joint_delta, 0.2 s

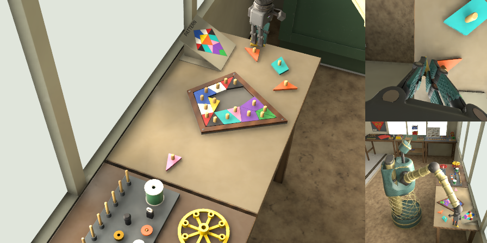R joints 136 27 -40 87 15 -44 148, 613 -779 37, 0 -1 -100, 41 91 -1, 11. Torso joints 478. Base. Camera 523 787 1281, 16 -65 -74, -97 -23 -2

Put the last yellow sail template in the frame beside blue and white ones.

R517490495504492486498496
